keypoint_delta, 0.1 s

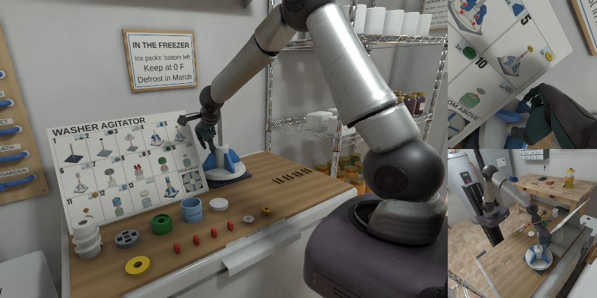R -68 297 872, 19 97 16, -50 -4 86, 34, tips 14 13 124, 15 80 125, 7 44 68, -10 42 60, -22 40 55. Base. Camera 432, -1 33 95, 100 4 0

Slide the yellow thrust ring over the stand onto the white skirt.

R518485464503500495496499506t501496500i500505500m500500505r500498504l501498503
